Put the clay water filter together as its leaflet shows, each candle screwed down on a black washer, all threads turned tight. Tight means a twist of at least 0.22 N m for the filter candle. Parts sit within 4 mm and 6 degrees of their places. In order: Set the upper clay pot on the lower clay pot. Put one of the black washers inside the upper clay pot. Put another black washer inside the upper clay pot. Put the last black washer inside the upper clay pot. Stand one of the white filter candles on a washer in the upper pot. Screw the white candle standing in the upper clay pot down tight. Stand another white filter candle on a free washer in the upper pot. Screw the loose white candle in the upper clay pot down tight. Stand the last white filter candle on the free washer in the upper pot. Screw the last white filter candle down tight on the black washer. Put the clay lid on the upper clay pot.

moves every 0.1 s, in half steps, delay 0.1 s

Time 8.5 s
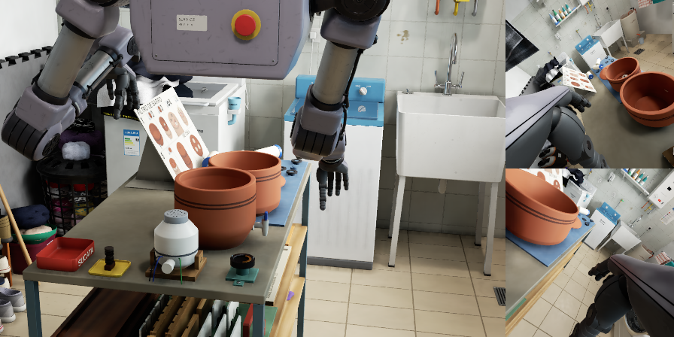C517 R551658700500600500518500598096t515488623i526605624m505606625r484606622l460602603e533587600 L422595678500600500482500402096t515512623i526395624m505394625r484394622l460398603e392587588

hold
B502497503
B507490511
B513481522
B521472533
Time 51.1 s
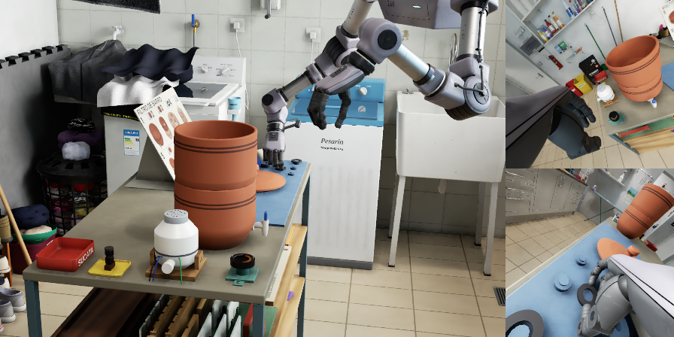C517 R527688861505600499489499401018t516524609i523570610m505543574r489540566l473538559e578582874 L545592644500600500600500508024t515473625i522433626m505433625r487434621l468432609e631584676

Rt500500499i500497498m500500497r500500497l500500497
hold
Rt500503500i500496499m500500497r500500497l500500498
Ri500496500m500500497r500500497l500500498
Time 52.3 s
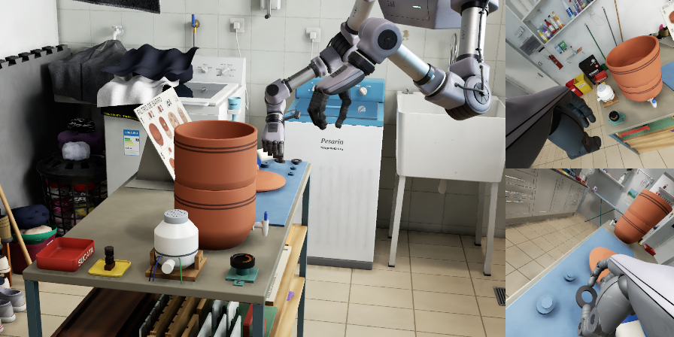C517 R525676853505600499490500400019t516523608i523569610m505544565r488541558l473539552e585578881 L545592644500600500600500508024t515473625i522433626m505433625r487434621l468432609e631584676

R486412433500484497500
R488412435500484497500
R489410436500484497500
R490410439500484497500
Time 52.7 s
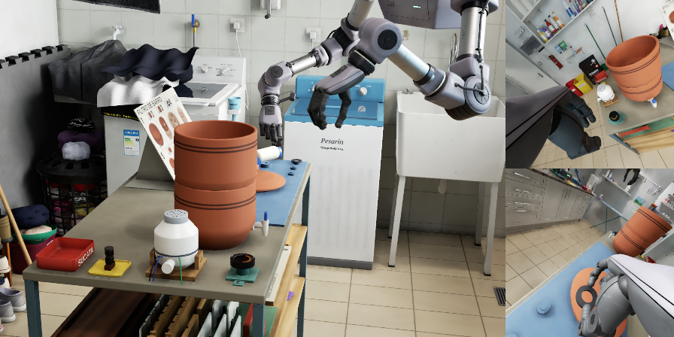C517 R522654837507600501502501400019t516523608i523569610m505544565r488541558l473539552e584573887 L545592644500600500600500508024t515473625i522433626m505433625r487434621l468432609e631584676

R487406439501484496500
R490406441499484494500
R492404443499482494500
R492404445501482496500
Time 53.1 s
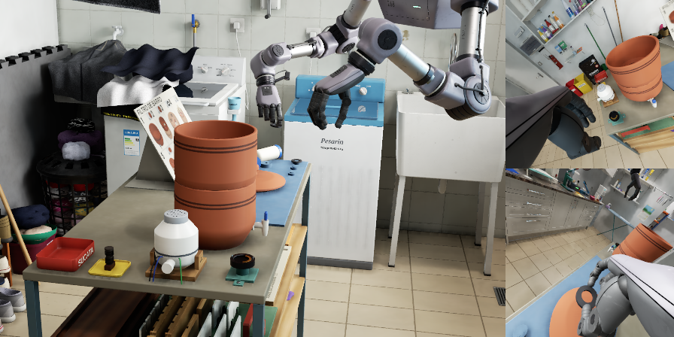C517 R520634824509600502514501401019t516523608i523569610m505544565r488541558l473539552e577572886 L545592644500600500600500508024t515473625i522433626m505433625r487434621l468432609e631584676

R494404447501482496500
R494404449499482494500
R496412456499484494500
R497428465501486496500
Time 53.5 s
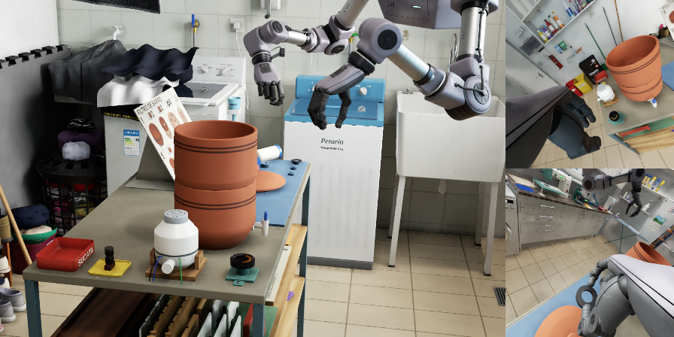C517 R519613813511599504528501404019t516523608i523569610m505544565r488541558l473539552e567574880 L545592644500600500600500508024t515473625i522433626m505433625r487434621l468432609e631584676

R499460482500492497500
hold
hold
hold
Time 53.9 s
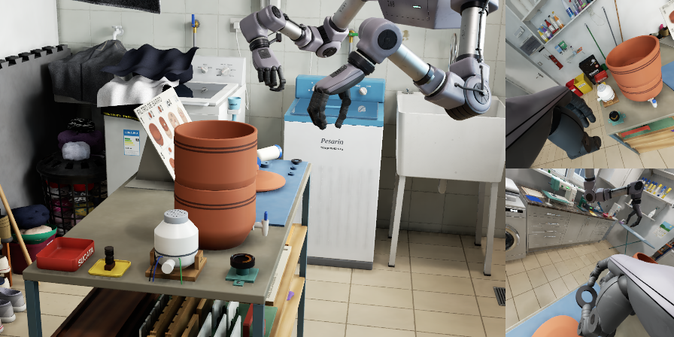C517 R519606809513599505532501405019t516523608i523569610m505544565r488541558l473539552e564574878 L545592644500600500600500508024t515473625i522433626m505433625r487434621l468432609e631584676

hold
hold
B501500503
B505499511
B511498524
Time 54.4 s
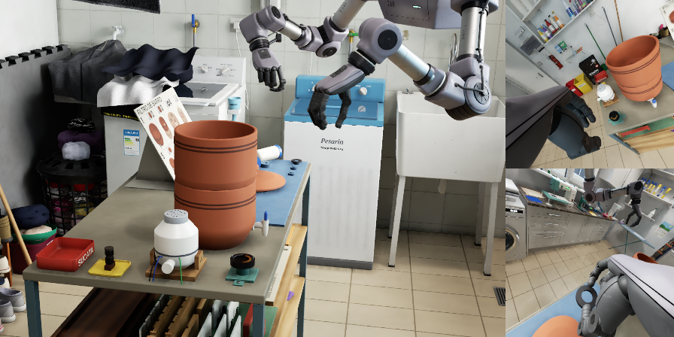C517 R519606809513599505532500405019t516523608i523569610m505544565r488541558l473539552e564574877 L545592643500600500600500509024t515473625i522433626m505433625r487434621l468432609e632584676

B517496536
B522495547
B527494557
B530494565
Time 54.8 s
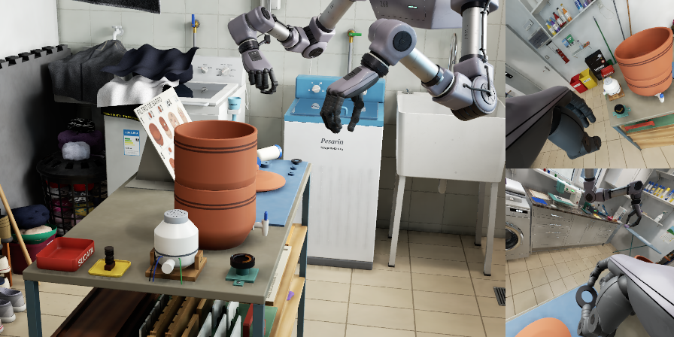C517 R508606794512599506544500410019t516523608i523569610m505544565r488541558l473539552e541574865 L554592633500600500598500521024t515473625i522433626m505433625r487434621l468432609e637584675

B533494573
B535494575
B536493578
B535493576
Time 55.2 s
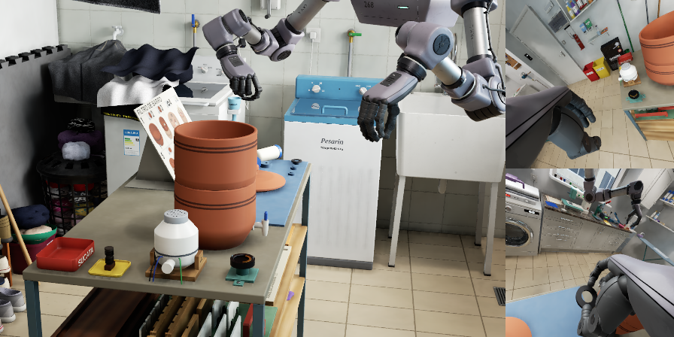C517 R493606763511599509562500422019t516523608i523569610m505544565r488541558l473539552e510574839 L573592616500600500591500541024t515473625i522433626m505433625r487434621l468432609e645584676

B534493575
B531494568
B529494562
B525495553
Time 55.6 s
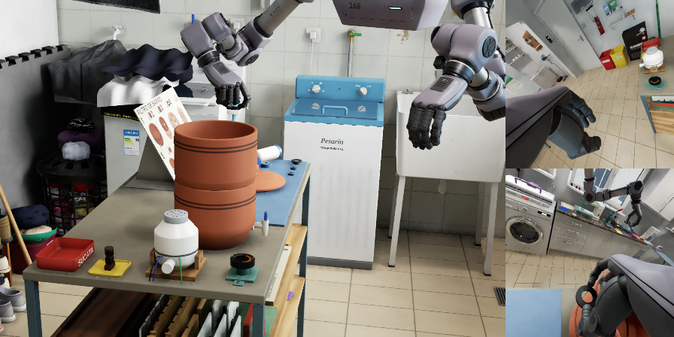C517 R486606734509599511576500435019t516523608i523569610m505544565r488541558l473539552e491574816 L593592605500600500581500558024t515473625i522433626m505433625r487434621l468432609e651584677

B520496543
B514497532
B508498520
hold
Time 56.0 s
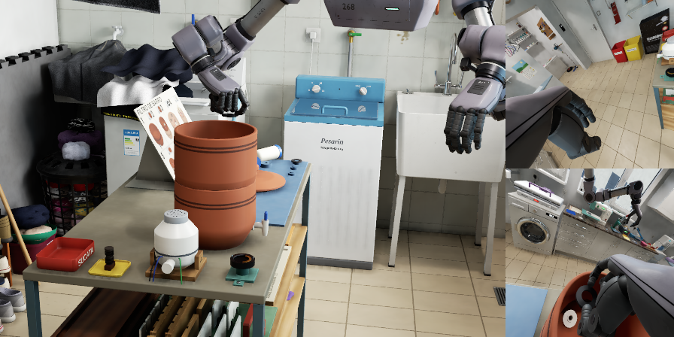C517 R485606712507599512585500447019t516523608i523569610m505544565r488541558l473539552e477574793 L609592599500600500572500569024t515473625i522433626m505433625r487434621l468432609e657584679

hold
R500506500 B500500500
R498532499
R498562496
